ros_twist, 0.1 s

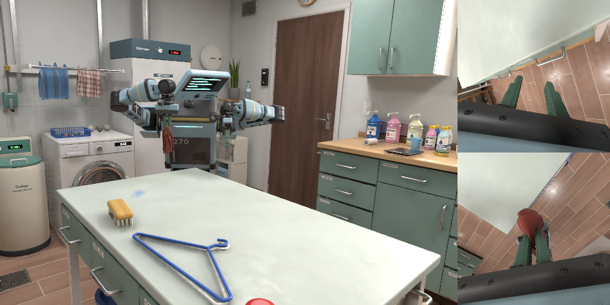R 486 -85 1084, -1 -1 -100, 0 -100 1, 8. L 481 224 1011, 58 1 -82, -82 0 -58, 40. Base. Camera 2160 149 1300, -98 5 -20, 4 100 3

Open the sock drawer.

right_twist: {linear: {x: 0.000, y: 0.000, z: 0.000}, angular: {x: 0.00, y: 0.00, z: 0.00}}
right_gripper: {position: 0.009}
left_twist: {linear: {x: 0.000, y: 0.000, z: 0.000}, angular: {x: 0.00, y: 0.00, z: 0.00}}
left_gripper: {position: 0.040}
cmd_vel: {linear: {x: -0.003, y: 0.153}, angular: {z: -0.20}}
